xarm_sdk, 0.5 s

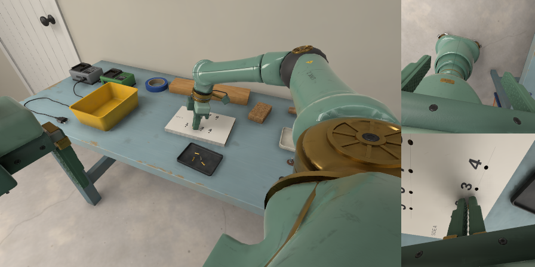R 483 -540 30, 13 12 -98, -71 70 0, 5. L 346 -45 306, 0 0 -100, 0 -100 0, 110. Camera 128 -69 525, 43 -60 -67, -82 -58 0
right.set_servo_cartesian([483.2, -540.2, 29.9, -179.9, 10.2, -134.8])
right.set_gripper_position(36)
left.set_servo_cartesian([346.1, -45.3, 305.9, -179.9, 0.1, 0.1])
left.set_gripper_position(850)

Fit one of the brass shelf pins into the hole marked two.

right.set_servo_cartesian([484.2, -539.9, 31.2, -179.8, 5.8, -134.7])
right.set_gripper_position(152)
left.set_servo_cartesian([346.0, -44.9, 306.1, -180.0, 0.0, 0.1])
